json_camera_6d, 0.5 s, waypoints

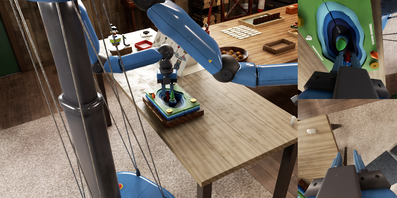R 599 97 1063, 8 84 54, 41 47 -78, 38. L 96 -29 1430, 9 83 54, -99 2 12, 28. Base. Camera 830, -8 -84 -54
{"right": {"position": [0.599, 0.097, 1.063], "rotation": [0.909, -0.286, 0.302, 0.407, 0.468, -0.784], "gripper": 0.038}, "left": {"position": [0.096, -0.029, 1.430], "rotation": [-0.090, 0.551, -0.830, -0.992, 0.022, 0.122], "gripper": 0.028}, "base": [0.000, 0.000, 0.000]}

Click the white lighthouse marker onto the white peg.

{"right": {"position": [0.612, 0.069, 1.129], "rotation": [0.941, -0.293, 0.169, 0.301, 0.499, -0.812], "gripper": 0.030}, "left": {"position": [0.084, -0.068, 1.415], "rotation": [-0.064, 0.552, -0.832, -0.994, 0.039, 0.103], "gripper": 0.028}, "base": [0.000, 0.000, 0.000]}
